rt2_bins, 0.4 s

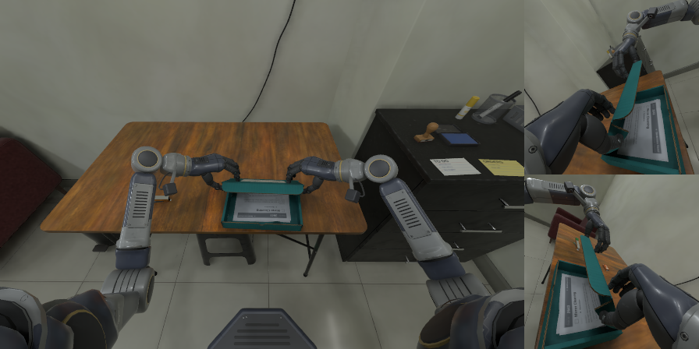R 496 -111 161, 12 40 -91, 48 78 40, 42, tips 14 15 124, 20 72 125, 4 72 125, -12 69 121, -28 71 110. L 505 108 160, 8 -41 -91, -40 82 -41, 41, tips 15 -19 124, 21 -75 126, 4 -74 125, -12 -75 122, -28 -77 109. Base. Head 0 48. Camera 112 0 638, 67 0 -75, 0 -100 0

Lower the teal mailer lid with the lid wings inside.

0 111 128 102 142 119 149 182 128 126 129 129 129 128 128 129 128 128 128 128 128 128 128 111 129 102 115 122 108 187 128 128 128 128 128 128 128 128 128 128 128 128 128 128 128 128 128 128 128 128
